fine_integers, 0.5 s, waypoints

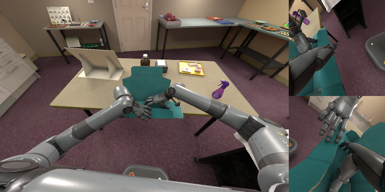R 536 -44 720, 0 2 -100, 0 100 2, 96, tips 16 -37 106, 32 130 107, 6 130 108, -21 131 104. L 422 97 755, -2 28 -96, -25 93 27, 28, tips 58 -103 74, 33 -142 96, 6 -153 101, -23 -151 83. Base. Head 6 49. Camera 120 9 1310, 66 6 -75, 10 -100 0
53611,-4409,71954,-35,31382,269,9600,1601,-3702,10599,3179,12960,10653,560,13029,10780,-2054,13107,10352,42211,9738,75523,-3998,30693,4361,2824,5759,-10315,7366,3330,-14237,9619,560,-15341,10086,-2281,-15132,8317,0,0,0,972,8499

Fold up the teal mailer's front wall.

53414,-4865,70452,-163,31624,-234,9600,1803,-3202,10999,3168,12949,10663,560,11580,11524,-2036,13029,10449,42820,9916,74311,-4409,30984,5434,2838,5744,-10315,7337,3331,-14241,9688,560,-15301,10134,-2165,-14254,9847,26,0,-13,949,8494
